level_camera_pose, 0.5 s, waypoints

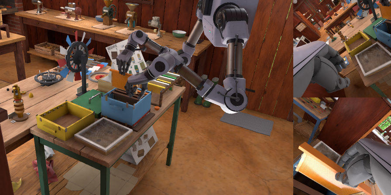R -85 635 1547, -5 99 -9, -48 -11 -87, 12, tips 15 34 124, 22 61 125, 5 61 125, -12 42 56, -28 39 51. L -6 555 1094, -8 100 5, 88 10 -46, 23, tips 15 -28 124, 22 -66 125, 5 -66 125, -11 -40 66, -27 -38 59. Base. Camera 962, 4 46 89, 100 -8 0
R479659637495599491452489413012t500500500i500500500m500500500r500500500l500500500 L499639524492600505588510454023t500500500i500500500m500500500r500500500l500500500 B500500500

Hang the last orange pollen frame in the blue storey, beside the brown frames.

R479658637495599490453489412000t504530486i499484494m500485493r500501500l500501500 L498639524492600505588510454023r500499499 B498509513
